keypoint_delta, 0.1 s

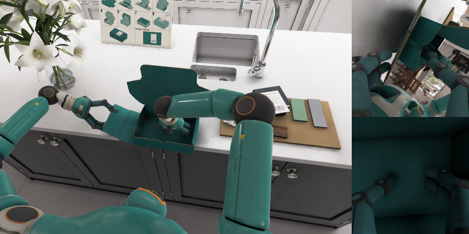R -39 803 533, 10 96 25, 98 -5 -19, 50, tips 0 -34 145, 12 33 147, -12 33 147. L -299 742 565, 85 53 -9, 52 -79 33, 62, tips 0 39 145, 12 -38 147, -12 -42 147. Base. Camera 824, -4 80 60, 100 5 0

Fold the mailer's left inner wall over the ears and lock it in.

R500511500493501500509499497t500492501i500500500m500500501 L503502525499504527506487471t500504500i500496500m500499499 B500500500
